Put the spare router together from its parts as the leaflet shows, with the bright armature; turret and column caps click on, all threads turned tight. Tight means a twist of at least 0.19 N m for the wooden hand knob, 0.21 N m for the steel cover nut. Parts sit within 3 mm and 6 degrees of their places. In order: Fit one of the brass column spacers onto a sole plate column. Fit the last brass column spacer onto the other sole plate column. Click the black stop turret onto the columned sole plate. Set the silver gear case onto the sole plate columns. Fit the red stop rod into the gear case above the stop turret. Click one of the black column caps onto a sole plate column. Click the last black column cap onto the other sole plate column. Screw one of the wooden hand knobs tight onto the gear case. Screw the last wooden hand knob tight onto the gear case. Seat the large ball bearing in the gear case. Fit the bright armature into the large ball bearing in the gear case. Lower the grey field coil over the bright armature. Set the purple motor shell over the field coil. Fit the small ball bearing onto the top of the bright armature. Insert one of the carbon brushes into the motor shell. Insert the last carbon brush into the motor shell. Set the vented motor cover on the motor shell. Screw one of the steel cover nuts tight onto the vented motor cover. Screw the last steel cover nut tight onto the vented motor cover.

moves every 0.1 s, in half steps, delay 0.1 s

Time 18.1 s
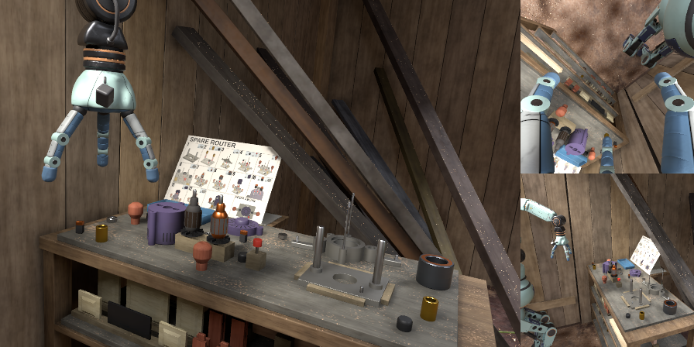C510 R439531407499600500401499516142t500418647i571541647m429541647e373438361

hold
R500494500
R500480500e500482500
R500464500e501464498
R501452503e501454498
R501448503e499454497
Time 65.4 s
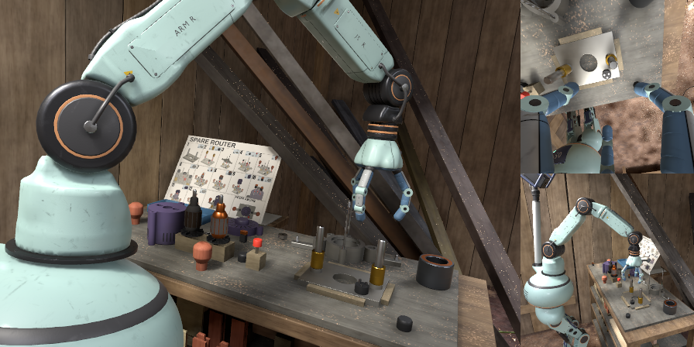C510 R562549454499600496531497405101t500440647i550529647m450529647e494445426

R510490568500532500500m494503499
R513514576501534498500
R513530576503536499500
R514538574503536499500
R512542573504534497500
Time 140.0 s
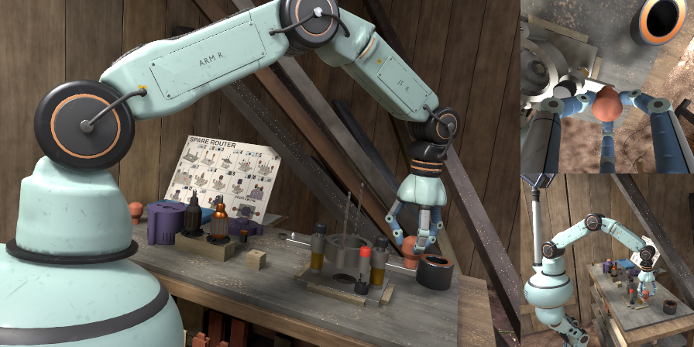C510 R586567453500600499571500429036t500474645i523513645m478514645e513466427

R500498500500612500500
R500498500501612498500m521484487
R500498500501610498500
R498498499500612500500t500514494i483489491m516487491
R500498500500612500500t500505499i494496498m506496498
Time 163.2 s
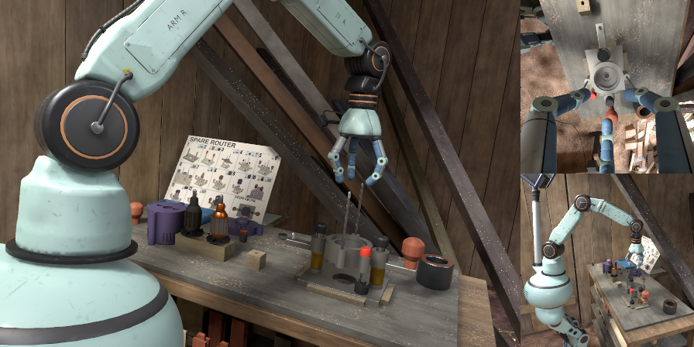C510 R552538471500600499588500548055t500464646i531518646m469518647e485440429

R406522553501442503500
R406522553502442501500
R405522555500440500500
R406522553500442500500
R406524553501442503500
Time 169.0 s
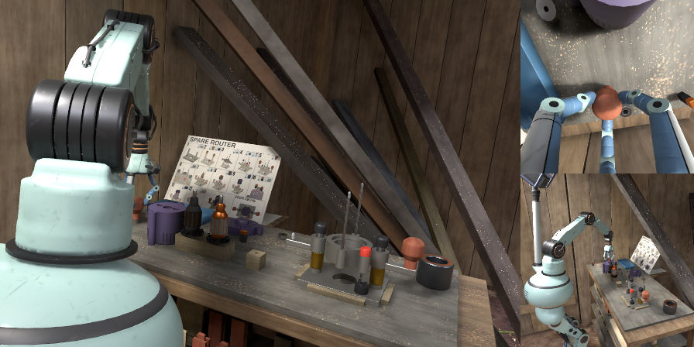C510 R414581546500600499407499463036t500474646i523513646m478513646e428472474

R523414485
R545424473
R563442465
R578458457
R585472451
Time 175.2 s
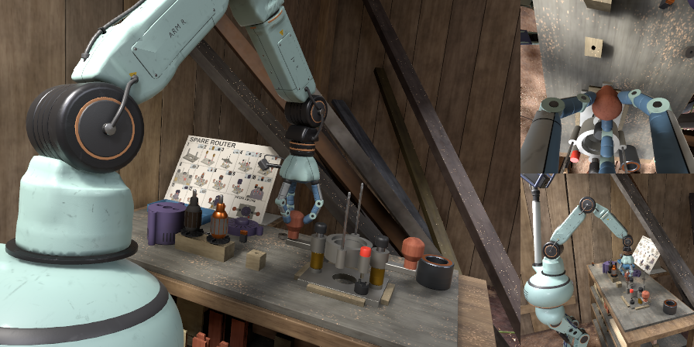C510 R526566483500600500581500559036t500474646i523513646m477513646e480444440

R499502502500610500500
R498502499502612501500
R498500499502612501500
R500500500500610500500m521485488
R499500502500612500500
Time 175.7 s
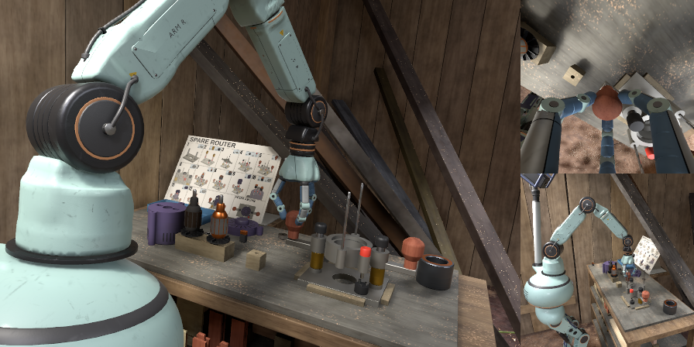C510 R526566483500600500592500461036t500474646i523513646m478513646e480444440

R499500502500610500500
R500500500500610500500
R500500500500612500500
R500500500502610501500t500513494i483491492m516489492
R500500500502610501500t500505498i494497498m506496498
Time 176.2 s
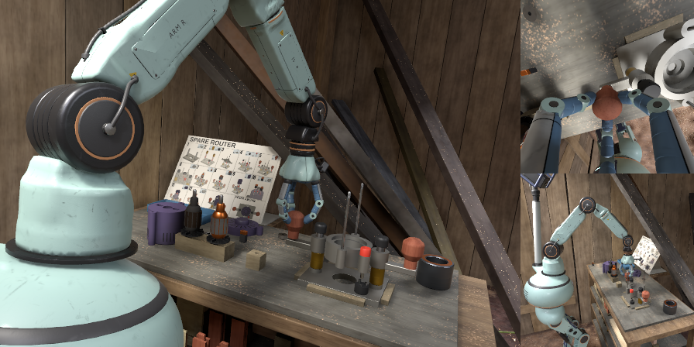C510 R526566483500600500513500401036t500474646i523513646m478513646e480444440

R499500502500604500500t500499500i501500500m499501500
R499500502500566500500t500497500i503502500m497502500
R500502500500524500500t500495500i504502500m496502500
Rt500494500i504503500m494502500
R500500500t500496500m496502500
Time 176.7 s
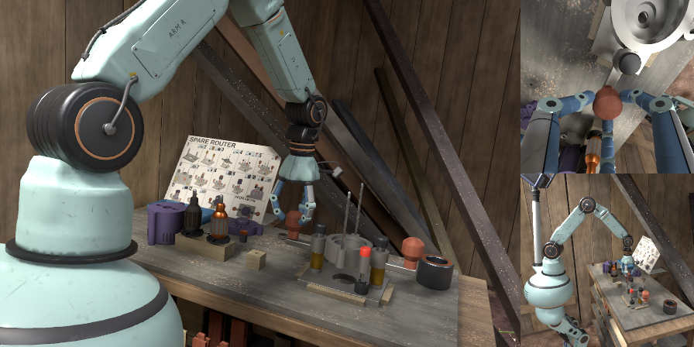C510 R526566483500600500446500416045t500469646i527515646m474515646e480444440

R500500500500492500500
R500500500500458500500t500500501
R500500500500418500500
R500500500500398500500
R500500500500396500500
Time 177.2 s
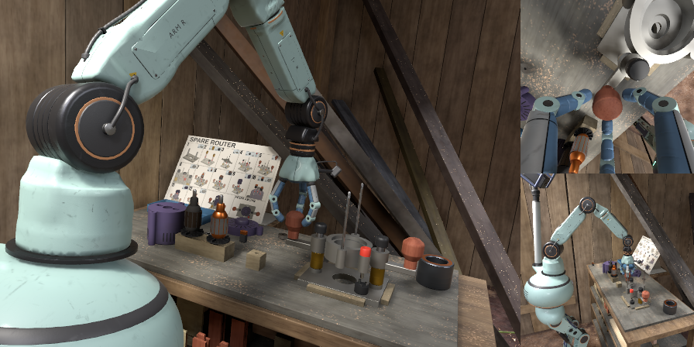C510 R526566483500600500474500403051t500466647i529516646m471517646e480444440

R500500500500396500500
R500500500500396500500
R500500500500396500500
R500500500500396500500
R500500500500396500500
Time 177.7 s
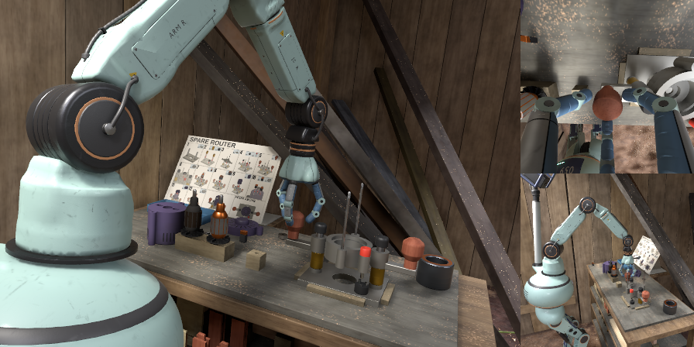C510 R526566483499600500565500424051t500466647i529516646m471517646e480444440

R500500500500396500500
R500500500500396500500
R500500500500396500500
R500500500500396500500
R500500500501396498500
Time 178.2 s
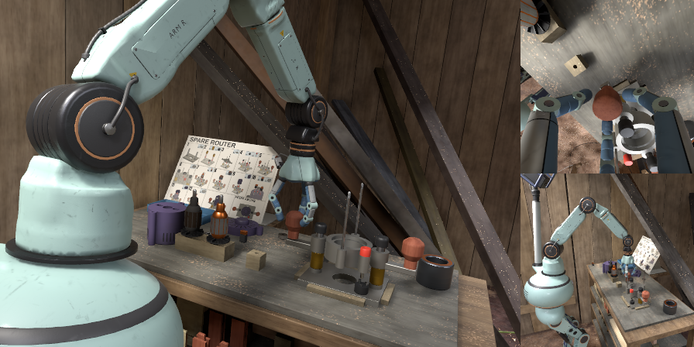C510 R526566483499600500598501521051t500466647i529516646m471517646e480444440

R500500500501396498500
R500500500498394499500
R500500500498396499500
R500502500500396500500
R500500500500396500500
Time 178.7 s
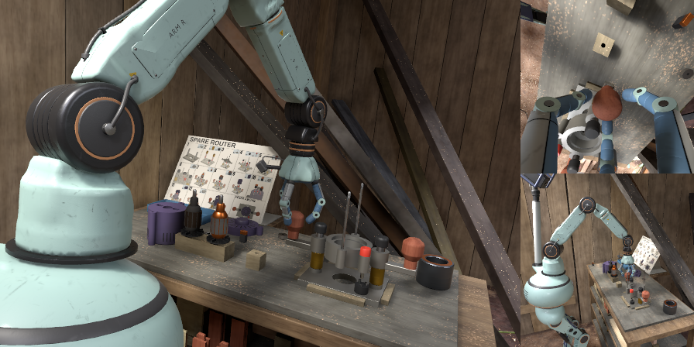C510 R526566483500600500547500588051t500466647i529516646m471517646e480444440

R500500500498396499500
R500500500498396499500
R500500500500396500500
R500500500500396500500
R500500500500396500500
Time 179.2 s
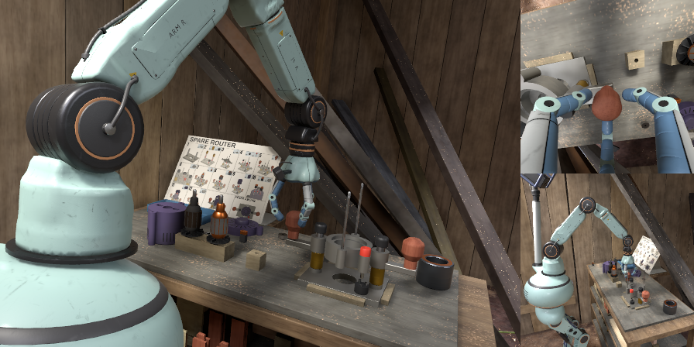C510 R526566483500600500453500588051t500466647i529516646m471517646e480444440

R500500500500396500500
R500500500500396500500
R500500500500396500500
R500500500500396500500
R500500500501396498500
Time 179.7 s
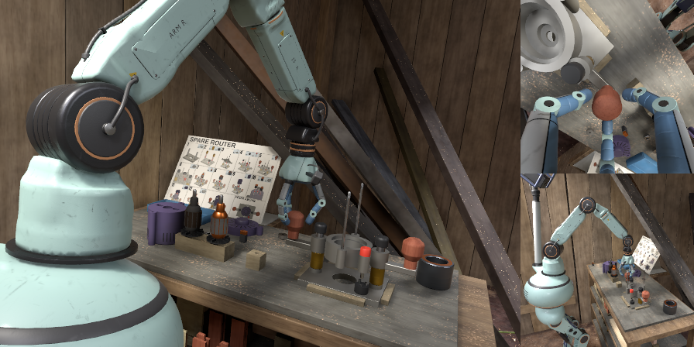C510 R526566483499600500401499511051t500466647i529516646m471517646e480444440

R500500500501402498500
R500500500498438499500
hold
hold
Rt500506500i495498500m504497500
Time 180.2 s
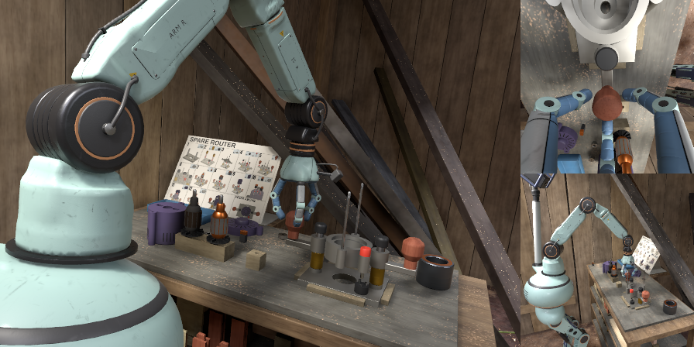C510 R526566483500600499415499447051t500466647i529516646m471517646e480444441

Rt500512500i490495500m510494500
Rt500512500i490495500
Rt500501499i497498500m504498500
Rt500508496i491494495m509495496
Rt500516492i481488489m519489490
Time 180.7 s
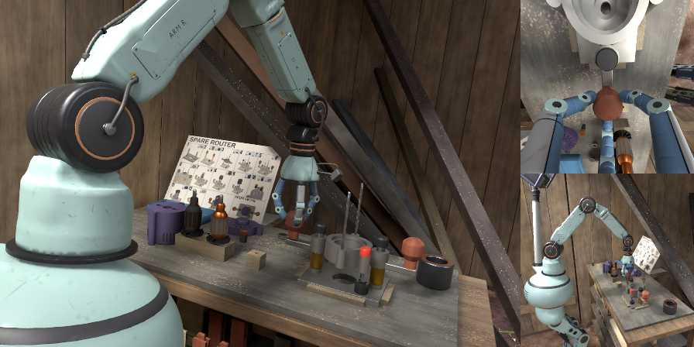C510 R526566483500600500415500448039t500473647i524514647m476514647e480444440

R500502500502506501500t500517493i481489490m518490490
R500500500502546501500t500515494i483490492m516491492
R498500499500588500500i483491492
R500500500500606500500m516490492
R500500500500610500500t500517493i480490490m518489490
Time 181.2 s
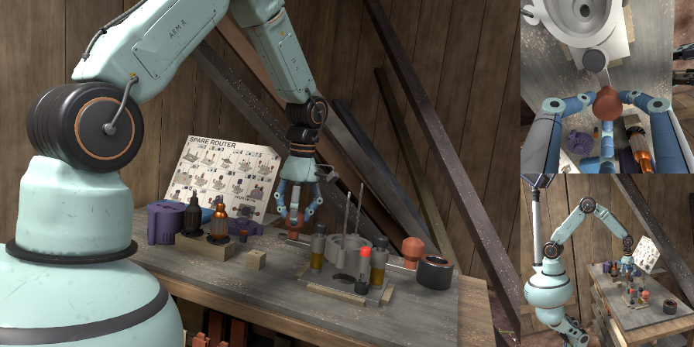C510 R526567483500600500402500479036t500474646i523513646m477513646e480444440

R500500500500612500500t500519491i478488488m521487488
R500500500500612500500t500521490i475486486m523486486
R500500500500612500500
R499498502502612501500
R499498502502612501500
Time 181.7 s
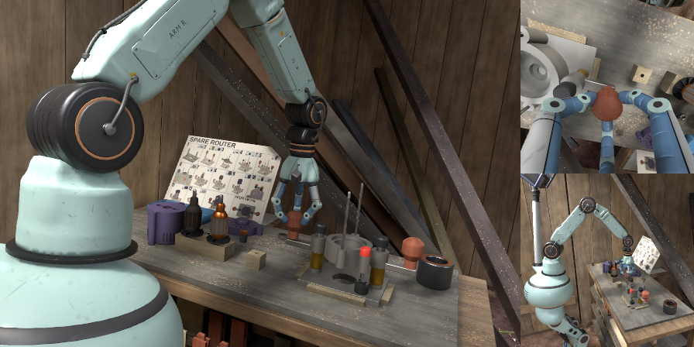C510 R526567483500600500432500573036t500474646i523513646m477513646e480444441

R500500500500612500500
R500500500500612500500
R499498502502612501500
R500498500502614501500
R500500500500612500500
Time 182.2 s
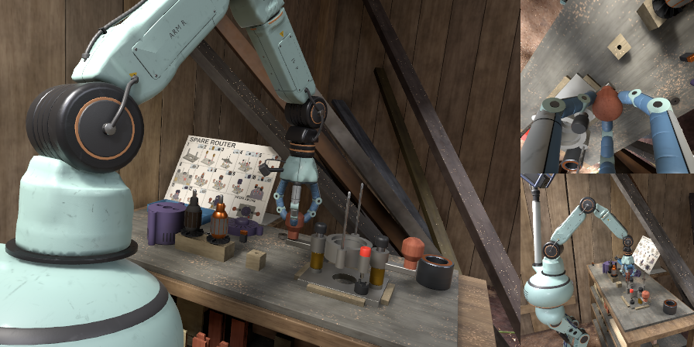C510 R526567483500600500529500596036t500474646i523513646m477513646e480444441

R499500502500612500500
R500498500500612500500
R500498500500612500500
R500500500500612500500
R500500500500612500500t500520491i475487486m523485486
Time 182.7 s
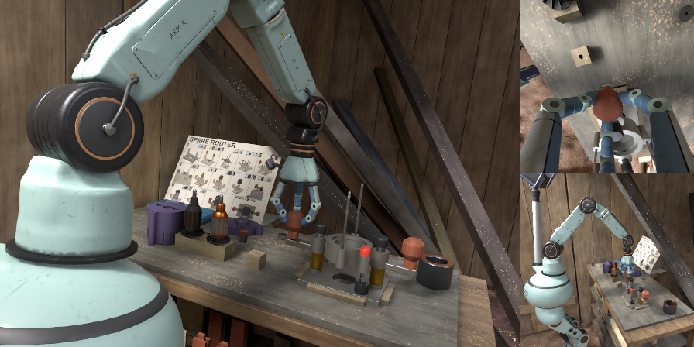C510 R526567483499600499599501513036t500474646i523513646m477513646e480444441

R500498500500612500500
R500498500500610500500
R500498500501612498500
R500500500501612498500
R500500500500612500500
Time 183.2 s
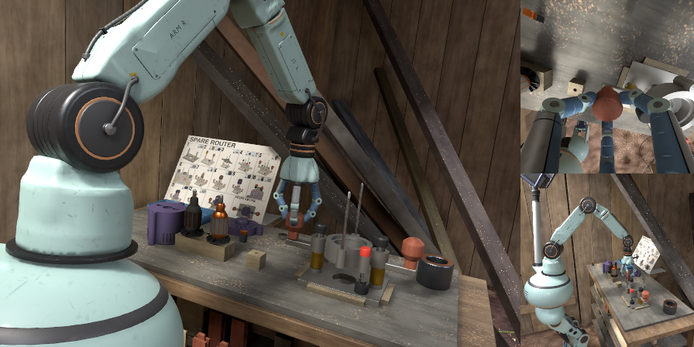C510 R526567483500600500569500428036t500474646i523513646m477513646e480444441

R500498500500612500500
R500498500500612500500t500515494i481489491m518488491
R498500499502612501500t500505498i493496497m506496497
R498500499502604501500t500499500i501501500m499500500
R500500500500566500500t500497500i502502500m497501500
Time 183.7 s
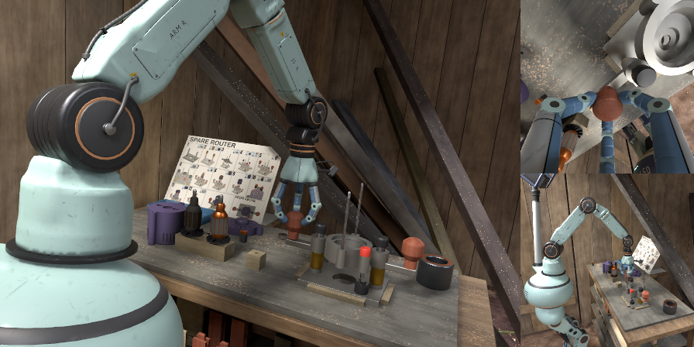C510 R526567483500600500473500404037t500474646i523513646m477513646e480444441

R500500500t500496500i503503500m496502500
R500500500500504500500t500494500i504503500m495503500
hold
hold
R500500500500452500500
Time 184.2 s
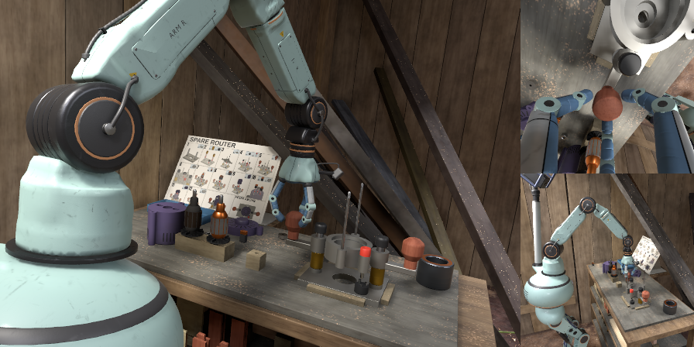C510 R526567483500600500445500416050t500467646i528516646m471516646e480444440

R500500500498406499500
R500500500498390499500
R500500500500390500500
R500500500500388500500
R500500500500388500500
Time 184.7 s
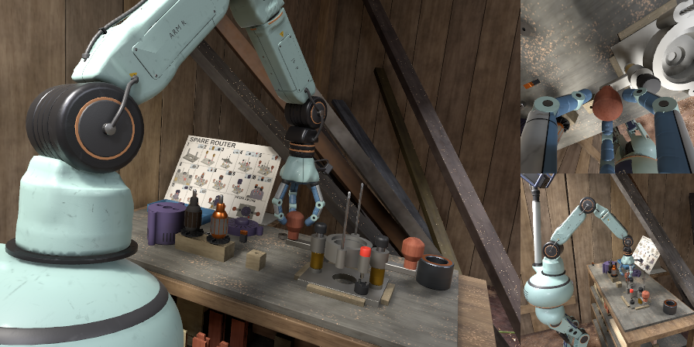C510 R526567483500600500527500404052t500466646i529517646m471517646e480444441

R500500500500388500500
R500500500500388500500
R500500500500388500500
R500500500500388500500
R500500500500388500500
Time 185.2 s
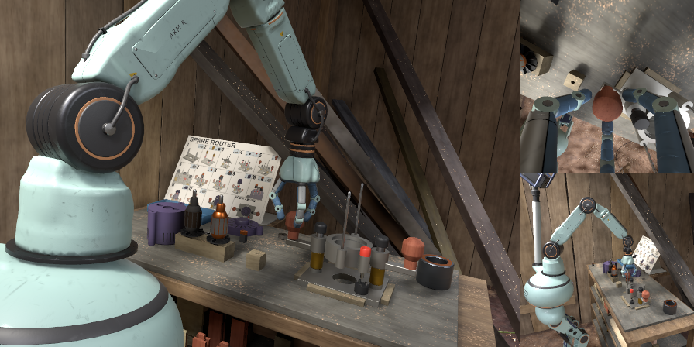C510 R526567483500600500594500466052t500466646i529517646m471517646e480444441

R500500500498390499500
R500500500498390499500
R500500500500388500500
R500500500500388500500
R500500500500388500500
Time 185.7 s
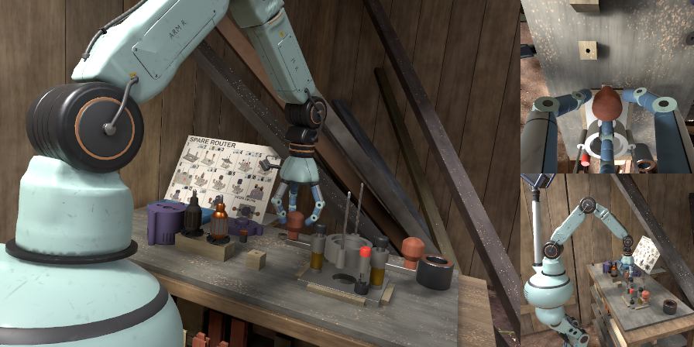C510 R526567483500600500577500564052t500466646i529517646m471517646e480444441

R500500500500388500500
R500500500500390500500
R500500500498388499500
R500500500498388499500
R500500500500388500500
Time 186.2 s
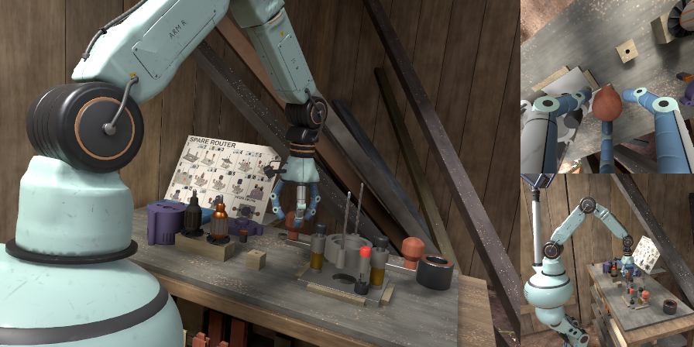C510 R526567483500600500484500599052t500466646i529517646m471517646e480444441

R500500500500386500500
R500500500500388500500
R500500500500390500500
R500500500500390500500
R500500500500390500500
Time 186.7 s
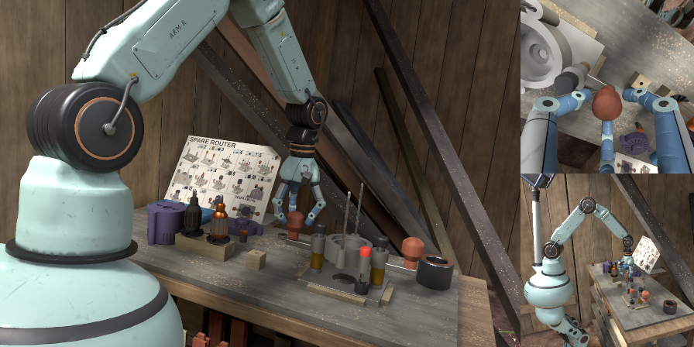C510 R526567483499600500406499535052t500466646i529517646m471517646e480444441

R500500500501388498500
R500500500501396498500
R500500500500434500500
R500500500
R500500500500496500500
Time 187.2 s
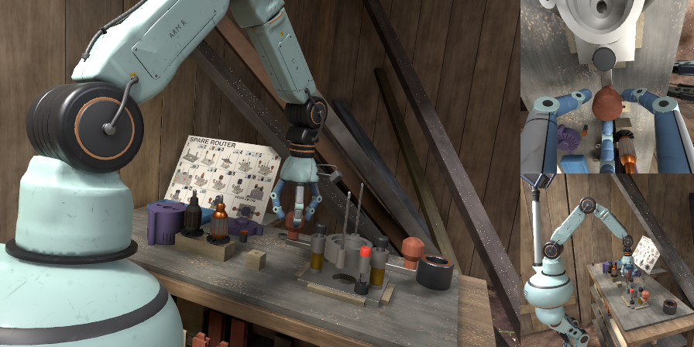C510 R526567483499600500415499448052t500466646i529517646m471517646e480444441

Rt500505500i496498500m504498500
Rt500511500i490494500m509495500
Rt500511500m509495500
Ri494497500
Rt500506497i492495496m507496497
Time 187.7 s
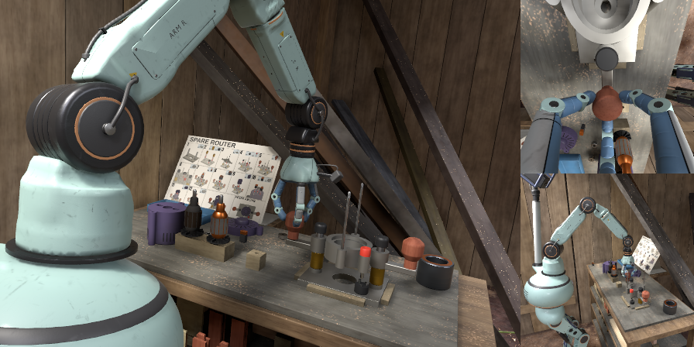C510 R526567483500600500415500447039t500473647i524514647m476514646e480444441

Rt500514493i482489490m517490491
R500500500500508500500t500520489i475485484m524486485
R500500500500546500500i475486486m523487487
R500500500500588500500t500517493i479488489m520489490
R500498500500608500500t500514494i482490491m516490492
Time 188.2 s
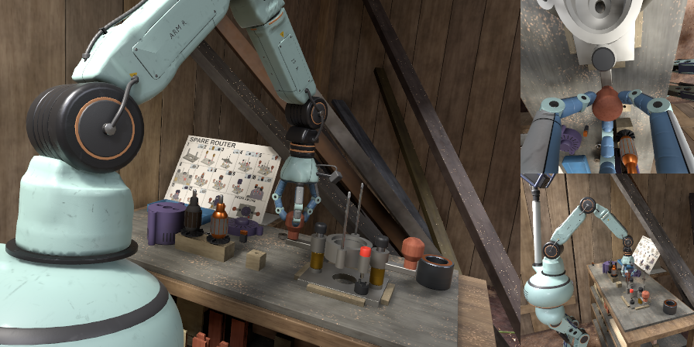C510 R526567483500600500408500460036t500474646i523513646m478513645e480444441

R500498500500610500500t500516493i479488489m518489490
R500498500500612500500t500518492i477487487m521487488
R500498500500614500500t500519491i475486486m522487487
R500498500500612500500
R500498500500612500500m522487488
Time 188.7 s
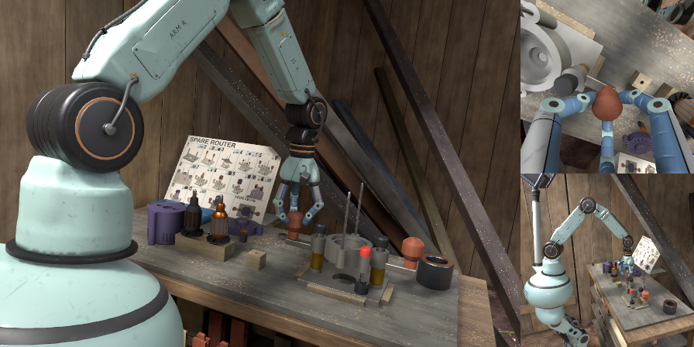C510 R526567483500600500418500558036t500474646i523513646m478513645e480444441

R500498500502612501500
R498498499502610501500
R498498499500612500500
R499500502500612500500
R499500502500612500500
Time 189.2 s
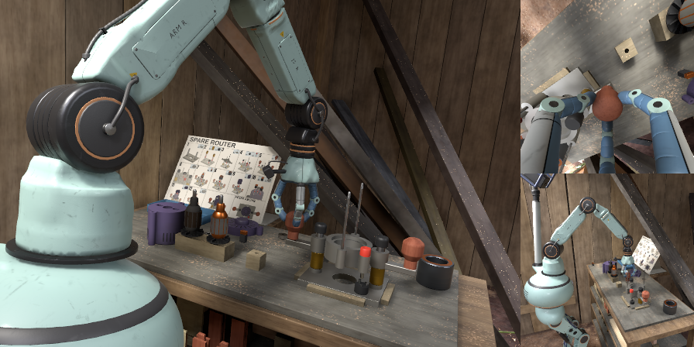C510 R526567483500600500519500598036t500474646i523513646m478513645e480444441

R500498500500612500500
R500498500500612500500
R500498500500612500500
R500498500502612501500
R500498500502612501500
